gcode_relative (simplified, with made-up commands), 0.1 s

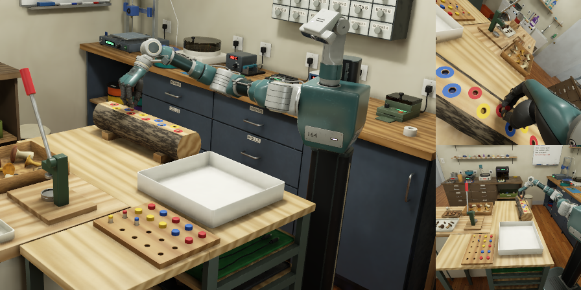R 191 -709 156, -1 0 -100, 97 -22 -2, 4, tips 15 36 124, 23 54 125, 6 56 125, -10 42 57, -22 41 52. Base. Camera 1965 555 800, -84 -42 -34, -47 88 6

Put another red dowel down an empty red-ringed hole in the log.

G91 G1 X1.0 Y-1.4 Z-1.6 A0.0 B0.0 C0.0 S0.0
